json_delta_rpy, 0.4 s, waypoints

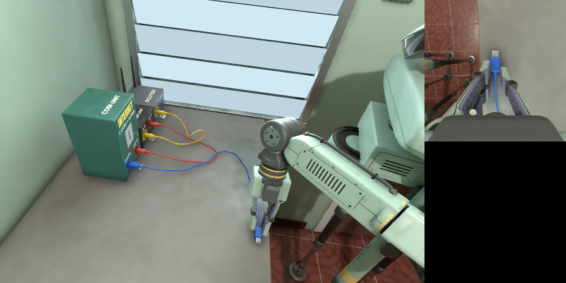R 398 212 23, -7 29 -96, 97 23 0, 16. Base. Camera 416 606 597, 24 -72 -65, -92 -38 8

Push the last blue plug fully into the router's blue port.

{"arm": {"position": {"x": 1.2, "y": -0.8, "z": 15.0}, "rotation": {"roll": -0.4, "pitch": -0.1, "yaw": -0.5}, "grip": 0.00}, "base": {"forward": 0.1, "left": 0.0, "turn_left": 0.0}}
